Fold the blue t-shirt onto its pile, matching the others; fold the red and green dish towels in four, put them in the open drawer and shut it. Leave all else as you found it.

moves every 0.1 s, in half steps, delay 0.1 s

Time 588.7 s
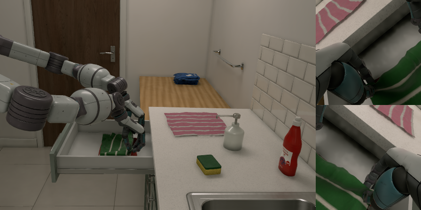C520 R476670570488599498598512517002t522548651i530569653m506572653e407586464 L473672619488599501401488508000t522451652i530430654m506430653e355597678

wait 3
Ri500497499 Lt501494498
R502500500t500501500i500501500m500501500 L502500500t500499499i500501499m500498500
R504500500t500493501i500506501m500504501 L504500500t500507501i500495500m500494501
R504500500t499490502i500508501m500506501 L504500500t500511502i500492501m500492502
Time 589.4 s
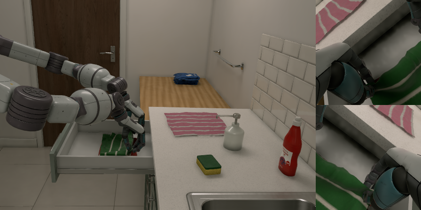C520 R476670569488599498598512517002t522548651i530570653m506572653e407586464 L473672619488599501401488508001t522451652i530430654m506430653e356597678

R504500500t499490502i500507501 L504500500t500511502i500492501m500494501
Rt500495501i500503501m500502501 L504500500t500504501i500497501m500498501
R502500500t500495500i500504500m500503500 Lt500504500i500497500m500497500
R502500500t500493500i500506500m500506500 L502500500t500506500i500494500m500494500
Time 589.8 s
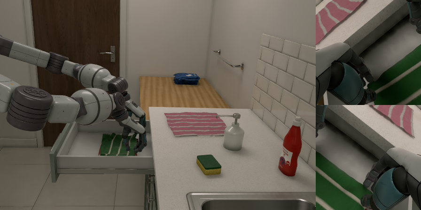C520 R477670569488599498598512516019t521539653i530578655m505578654e407586465 L474672619488599501401488508019t522462653i530422655m506423655e356597678

R504500500t500491500i500509500m500509500 L504500500t500509500i500491500m500491500e504492498
Lt500508500
R504500500 L504498500i500496500m500496500
R502502500 Lm500498500
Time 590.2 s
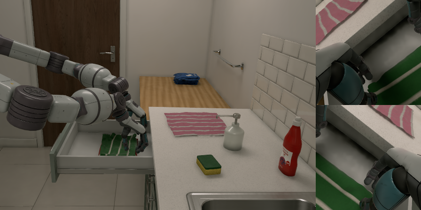C520 R478670569488599498598512517035t521530653i530586655m505586654e407586465 L475672620488599501401488508035t522469653i530414655m506414655e357595677

R502494500 L502494500
R502484500 L502486500
R500482500 L500484500
R500484500 L498486500
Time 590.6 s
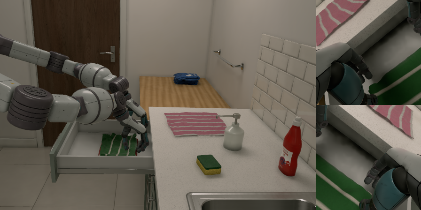C520 R478669569488599498598512517037t521529653i530587655m505587655e407586465 L475671619488599501401488508038t522471653i530413655m506413655e357595677

R500486500e504486498 L500484500
R500484500 L500482500
R494474500502500496500 L494474500500500496500
R486466501502502492500 L486466501500500492500
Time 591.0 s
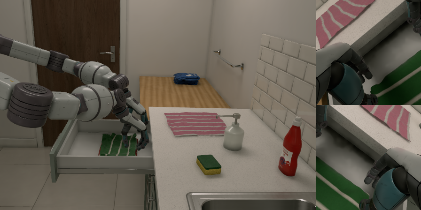C520 R478665569488599498598512517037t521529653i530587655m505587655e408583464 L475667619488599501401488508038t522471653i530413655m506413655e357594678

R482460501501502490500 L482460501499500490500
R482460501501500490500 L482460501499502488500
R484462499501500490500 L482462501497502488500
R482462499501500490500e497484480 L482462499497500490500e478488529
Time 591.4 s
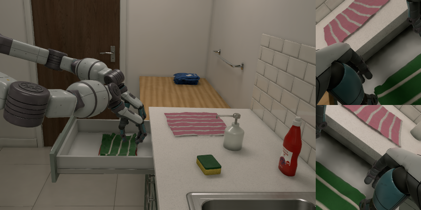C520 R475657569495600499599505516037t521529653i530587655m505587655e407581460 L472659620495600501400495508038t522471653i530413655m506413655e352593684

R470464496501500490500e495484474 L470464502499500490500
R456464492501500490500e490488468 L456464502499502490500
R447464491501500490500e488492467 L448466503497502490500
R447460489501500488500e486492469 L448462503497502488500
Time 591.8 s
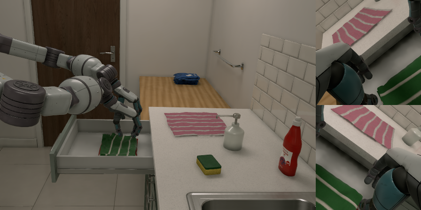C520 R469650569503600501599497516037t521529653i530587655m505587655e405579454 L466652620504600500400504509038t522471653i530413655m506413655e346591691

R447464491501500488500e486492471 L448466503499500488500
R449466491501500490500 L448468503499500490500
R449466491501500490500 L450468501497502490500
R451468491502500492500 L454468503497502490500
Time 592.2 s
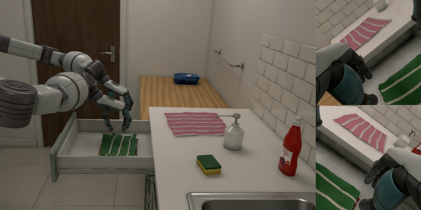C520 R458641566513599502598487516037t521529653i530587655m505587655e402577448 L456644620513599499401513510038t522471653i530413655m506413655e335590699

R468480496500500494500 L470480502
L488494501
R502502500
hold
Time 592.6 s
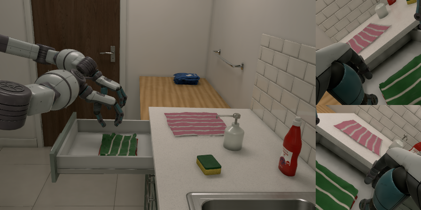C520 R451637565518598503597482515037t521529653i530587655m505587655e401577444 L449639620518598498402518510038t522471653i530413655m506413655e329589703

hold
hold
R498498500
R498498500 L500498500
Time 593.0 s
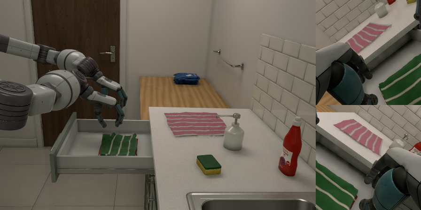C520 R452637565517598503597482515037t521529653i530587655m505587655e401577445 L449639620517599498402517510038t522471653i530413655m506413655e329589703

hold
hold
hold
hold
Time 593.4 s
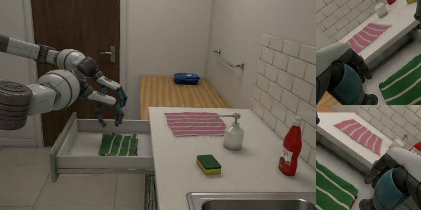C520 R452637565517598503597482515037t521529653i530587655m505587655e401577444 L449639620517599498402517510038t522471653i530413655m506413655e329589703

R494502492500496502500 L492522496500498506500
R487504485500492504500 L486546493501496512500
R483504481500490504500e488488473 L483558491503494516500e513514487
R483502481500490502500 L485554491503494516500e515510487
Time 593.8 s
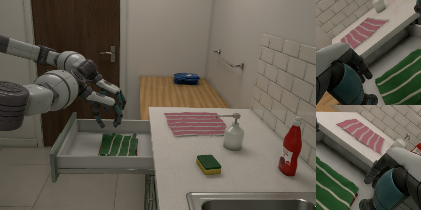C520 R450637563516599503597484519037t521529653i530587655m505587655e399577442 L447645619511599498401512508038t522471653i530413655m506413655e330591702

R485502481500490502500 L486554493501494516500e513512485
R483506483498492504500 L484552493501494516500e513516485
R483506483498492504500 L487546491501494516500e517514483
R485506483500490504500 L496538492501492514500e519512483
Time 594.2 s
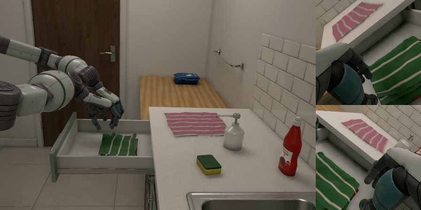C520 R446638559514599503596486526037t521529653i530587655m505587655e397574437 L443657618500600500400500504038t522471653i530413655m506413655e333594699

R489502481500490504500 L502528492501492512500
R487504481498490504500 L499532490501494514500
R487502483498492504500 L497532490501494514500
R487504485500492504500 L498530492501494514500
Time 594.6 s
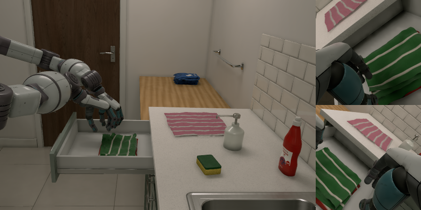C520 R443639555511599503594488533037t521529653i530587655m505587655e393573431 L442664616489599500401489499038t522471653i530413655m506413655e337596695

R489504491500494502500 L500526496
R494500492 L502518498
R496500496500498500500 L500516500
R496500496 L498516500
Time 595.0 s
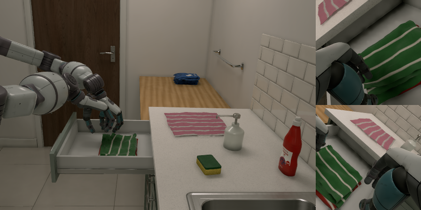C520 R441639553510599504593490536037t521529653i530587655m505587655e391572428 L442669615485599500401485497038t522471653i530413655m506413655e339598692

R496500496500498500500 L498516500
L500514500
R498500498 L502510502
hold
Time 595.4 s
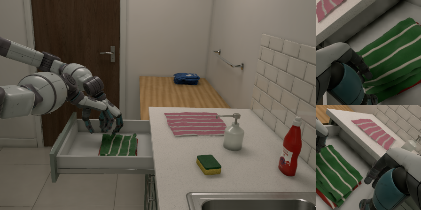C520 R441639553510599504592489537037t521529653i530587655m505587655e390572427 L442672615485599500401485497038t522471653i530413655m506413655e339600692

L500500500
hold
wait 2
R502500500
R502502500
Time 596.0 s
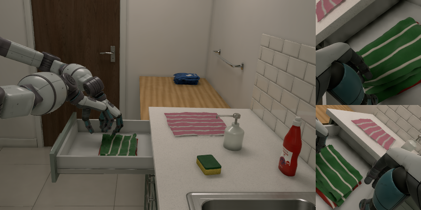C520 R440639553510599504592489537037t521529653i530587655m505587655e390572427 L442672615485599500401485497038t522471653i530413655m506413655e339600692

hold
hold
hold
L500506500
L500512500
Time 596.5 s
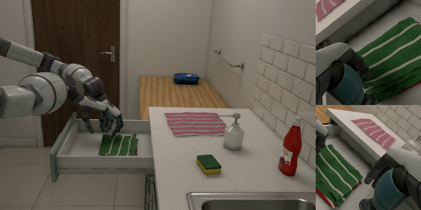C520 R441639553510599504592489537037t521529653i530587655m505587655e390572427 L442672615485599500401485497038t522471653i530413655m506413655e339600692

L498514500
L498512500e500498500
L496510500
L496508500
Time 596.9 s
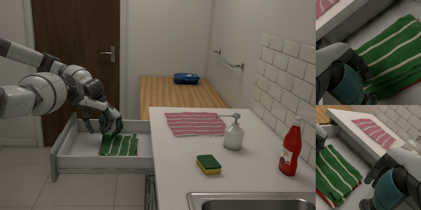C520 R441639553510599504592489537037t521529653i530587655m505587655e390572427 L442675615485599500401485497038t522471653i530413655m506413655e339601691

L494510500
L494508500
L492504500
L490502499
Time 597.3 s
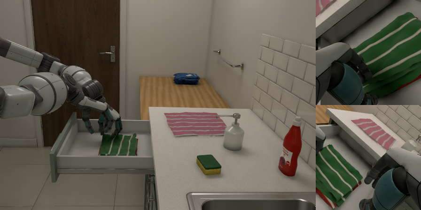C520 R441639553510599504592489537037t521529653i530587655m505587655e390572427 L440676615485599500401485497038t522471653i530413655m506413655e338601692

L488500499
L488500499
L488502501
L488502499
